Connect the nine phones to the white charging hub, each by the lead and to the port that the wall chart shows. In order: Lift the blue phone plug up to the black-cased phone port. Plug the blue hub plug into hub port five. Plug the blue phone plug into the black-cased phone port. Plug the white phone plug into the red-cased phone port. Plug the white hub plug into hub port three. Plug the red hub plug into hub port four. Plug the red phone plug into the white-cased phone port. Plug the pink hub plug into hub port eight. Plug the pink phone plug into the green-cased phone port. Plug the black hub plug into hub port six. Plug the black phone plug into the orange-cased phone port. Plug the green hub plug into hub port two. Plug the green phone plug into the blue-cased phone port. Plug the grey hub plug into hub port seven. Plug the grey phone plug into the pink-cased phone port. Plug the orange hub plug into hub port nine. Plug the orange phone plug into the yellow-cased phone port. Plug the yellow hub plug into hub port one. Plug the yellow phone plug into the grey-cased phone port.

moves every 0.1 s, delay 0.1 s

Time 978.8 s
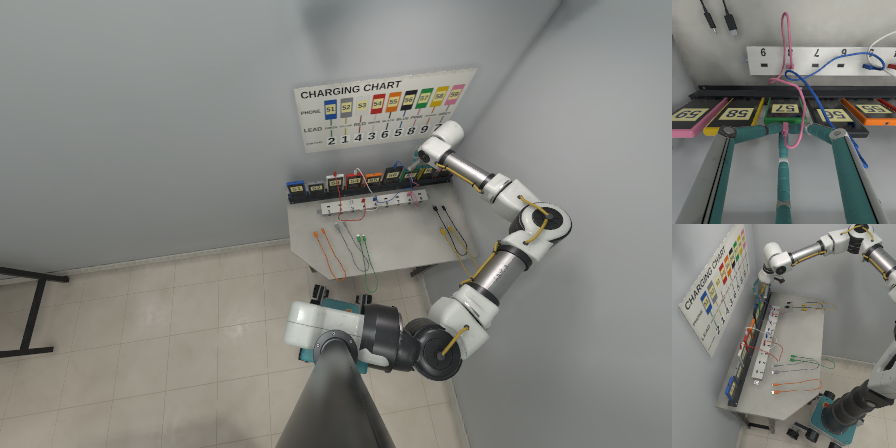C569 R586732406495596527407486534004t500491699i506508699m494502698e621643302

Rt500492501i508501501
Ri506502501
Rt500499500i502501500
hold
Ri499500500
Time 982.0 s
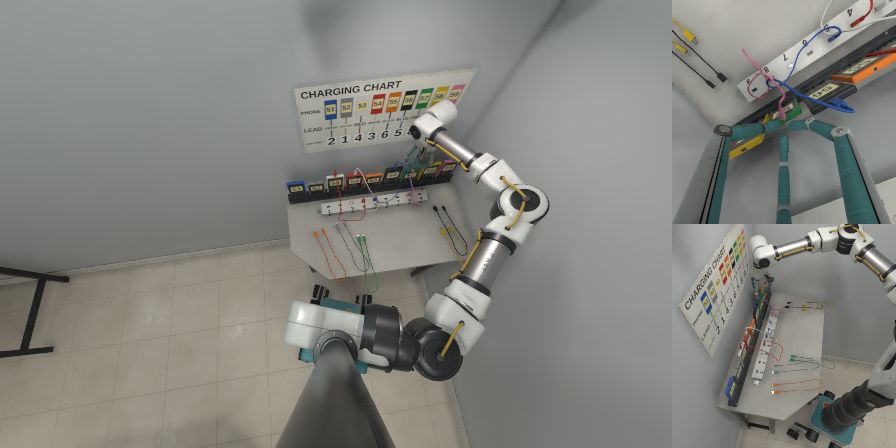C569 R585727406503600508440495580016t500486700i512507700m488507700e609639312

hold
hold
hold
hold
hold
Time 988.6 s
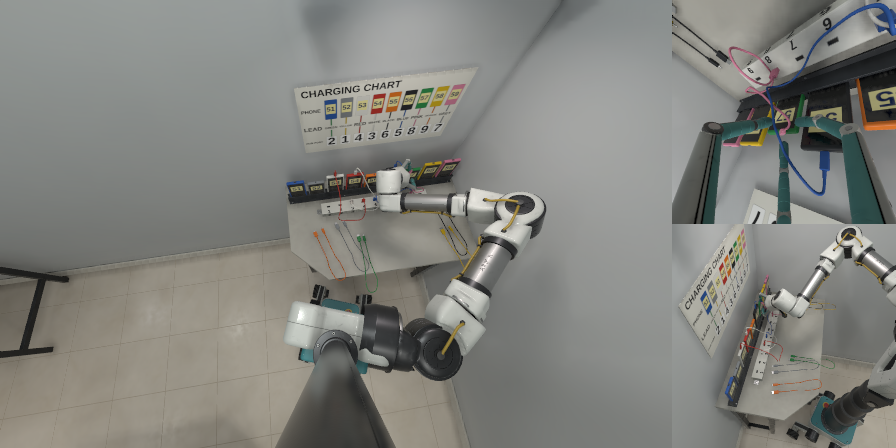C569 R577734396546572552434488574039t500474700i522513700m478513700e613645311

Rt500503500i497498500m503498500
Rt500505500i495497500m505497500
Rt500505500i495497500m505497500
Rt500505500i495497500m505498500
Rt500504499i494496498m506497498
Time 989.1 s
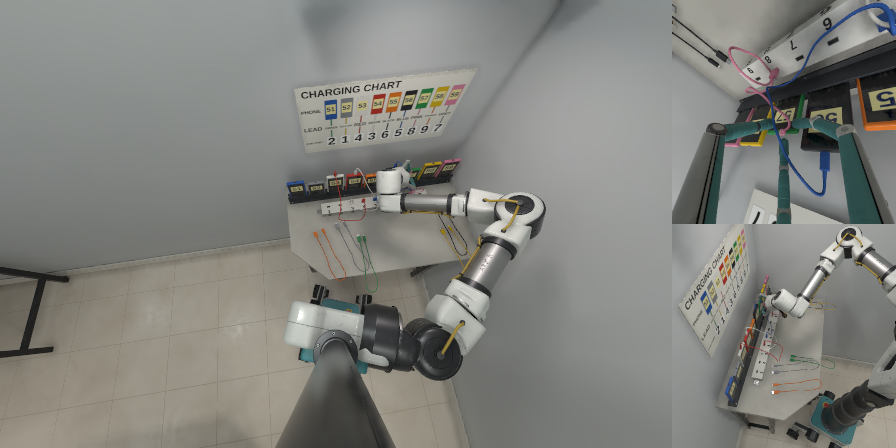C569 R578734396546572552434488574026t500480700i517510700m483510700e613645311

Rt500514495i482490493m518490493
Rt500501500i501500500m499500500
hold
hold
hold
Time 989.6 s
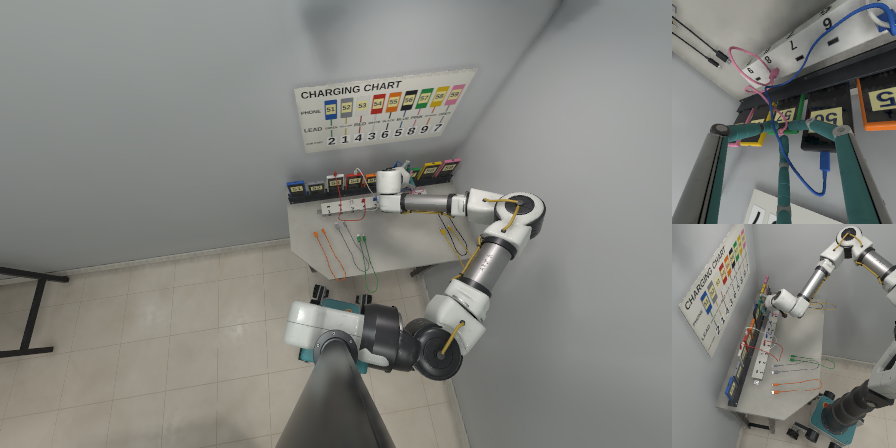C569 R578734396546572552434488574020t500483699i514508699m486508699e613645310

hold
hold
R499499498
R498500498t500502500i498499500m502499500
Rt500504500i496498500m504498500
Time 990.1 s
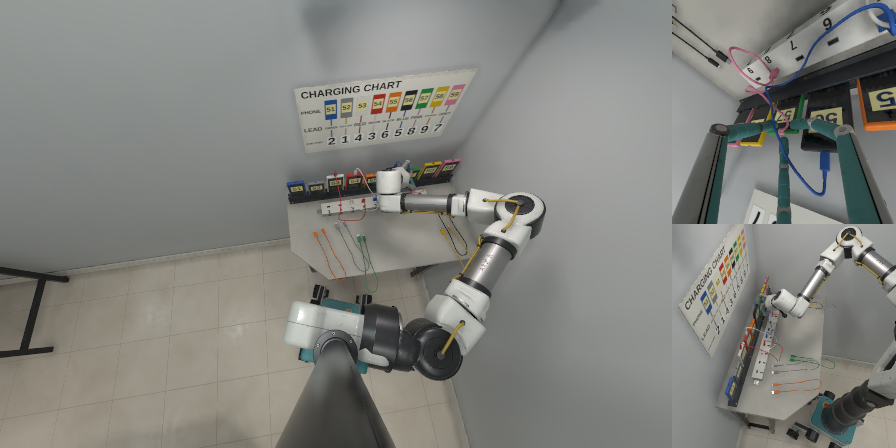C569 R578734396546572552434488574022t500483699i515508699m485509699e613645310

Rt500504500i496498500
Rt500504500i496498500m504498500
Rt500504500i496498500m504498500
Rt500504500i496498500m504498500
Rt500504500i496498500m504498500
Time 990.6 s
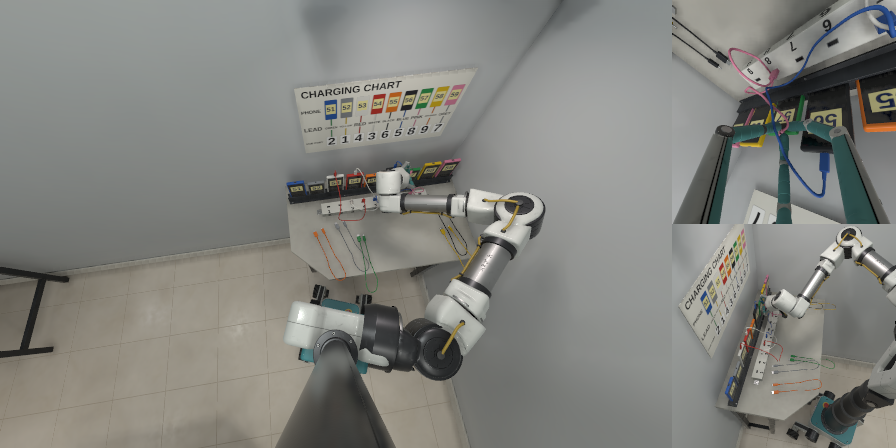C569 R577734396546572552434488574008t500490699i509505699m491505699e613646311

Rt500504500i496498500m504498500
Rt500504500i496498500m504497500
Rt500505500i496497500m505497500
Rt500506500i495497500m505496500
Rt500507499i494496499m506496499
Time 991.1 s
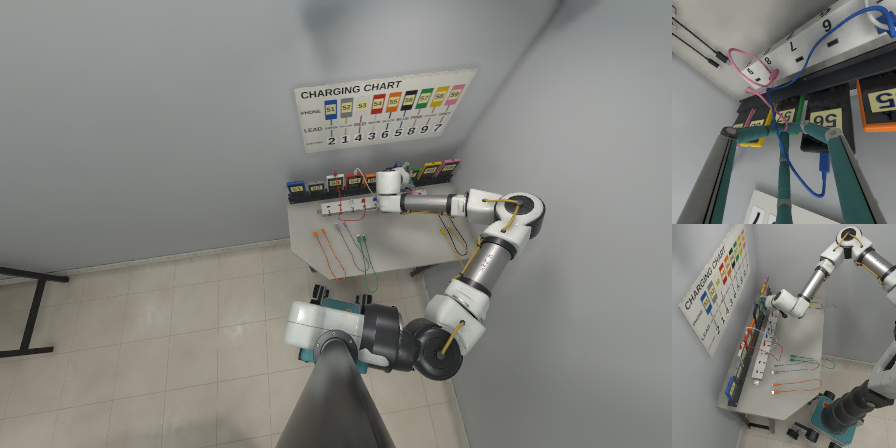C569 R577734396546572552434488574001t500493701i505504701m494504701e613646311

Rt500503499i493496499m508495499
Rt500509497i491494496m510494496
Rt500514495i486492494m515491493
Ri485492493m515491492
hold
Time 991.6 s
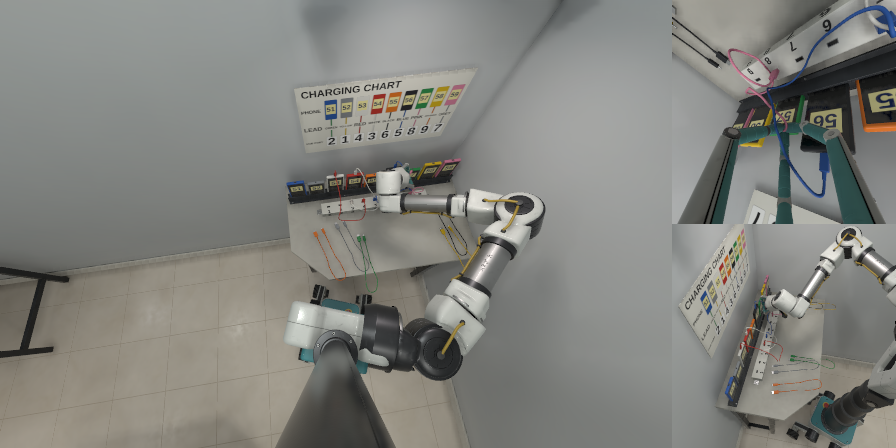C569 R577734396546572552434488574000t500493701i505503701m495504702e613646311

hold
hold
hold
hold
hold
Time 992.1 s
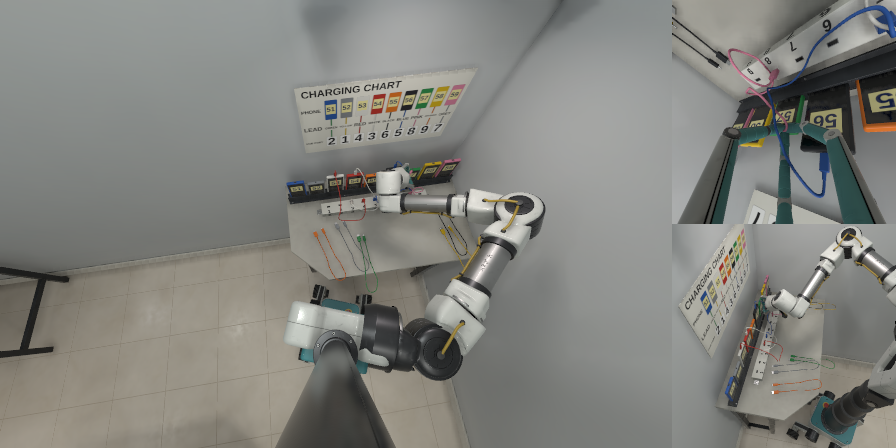C569 R577734396546572552434488574000t500494701i505504701m495504701e613646311

R499497499t500514494i484490493m516490492
R500495499499500501500t500515494
R501491500498500503500
R502488501497500505500
R504486504495500509500
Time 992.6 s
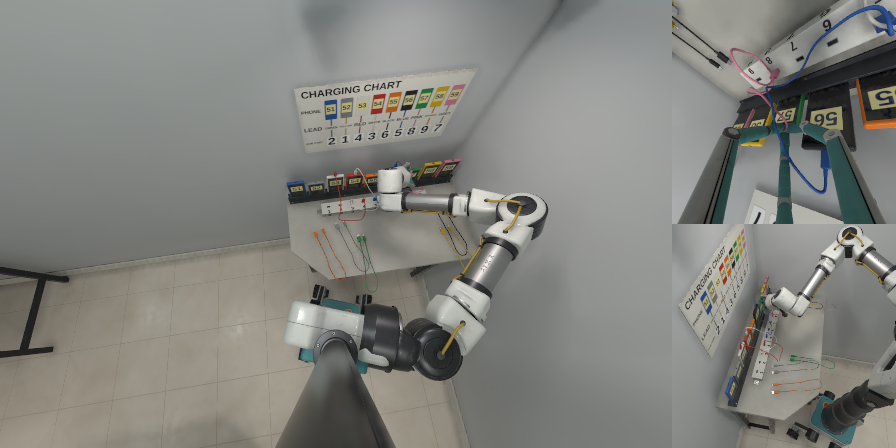C569 R578733396544574551434488575000t500494701i505503701m496504701e614645310

R506484506492500512500
R508483508489500515500
R509483509488500517500m516489492
R508483509486499517500
R509485509485499515500
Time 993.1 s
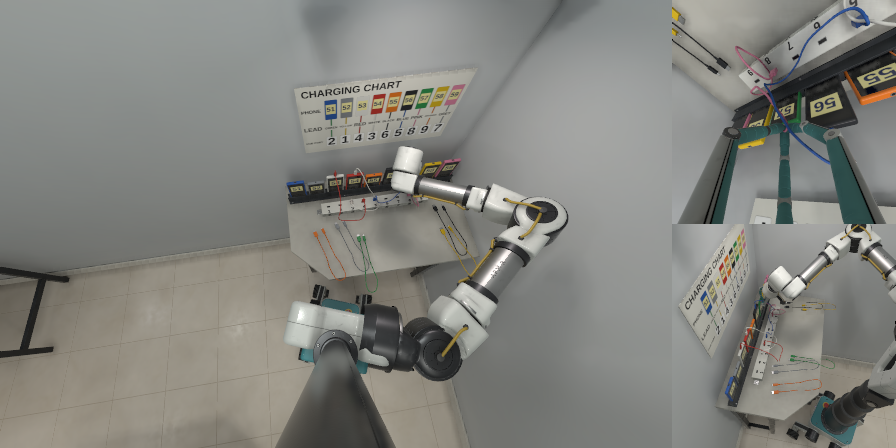C569 R580728398529587540437485577000t500494701i505503701m496504701e619640305

R508486509484498514500
R508488509484498513500e492493506
R506489507487498511500
R504491505490498508500
hold
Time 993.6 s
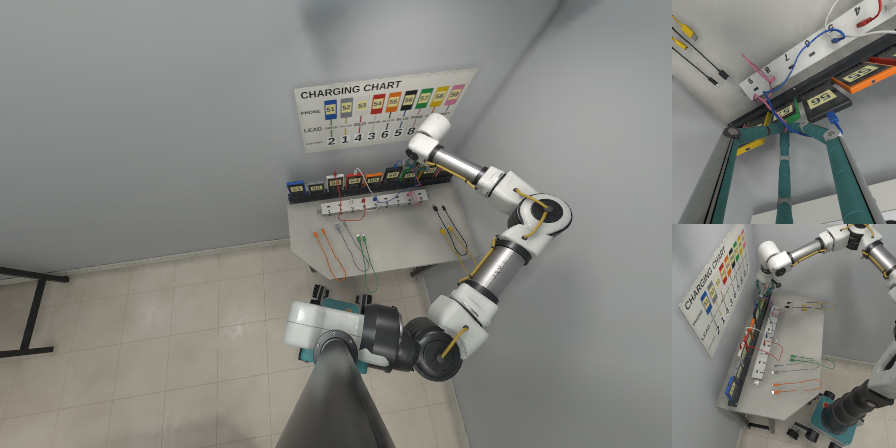C569 R583724401509598520438490578000t500494701i505503701m496504701e617637305

R500497500497499502500
hold
hold
hold
R499498500
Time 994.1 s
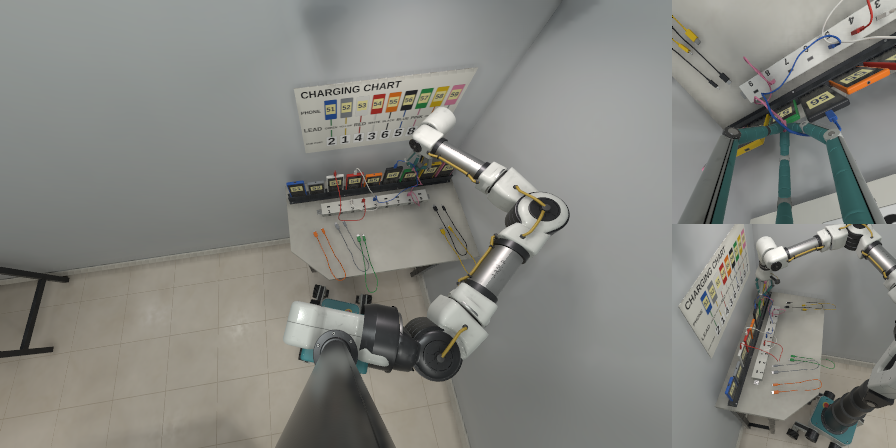C569 R583723401506598516437491577000t500494701i505503701m496504701e616637306

hold
hold
hold
hold
hold
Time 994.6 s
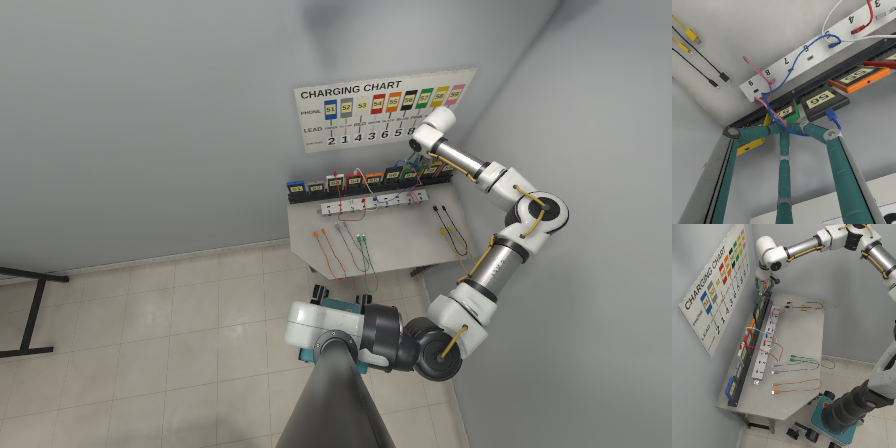C569 R583723401506598516437491577000t500494701i505503701m496504701e616637306

hold
hold
hold
hold
hold
